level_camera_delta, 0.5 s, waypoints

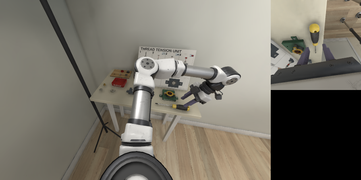R 297 420 361, -46 88 10, -7 8 -99, 44. Base. Head 1 42. Camera 496, 0 67 74, 100 0 0

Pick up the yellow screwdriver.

R496516504491515509500 B500500500
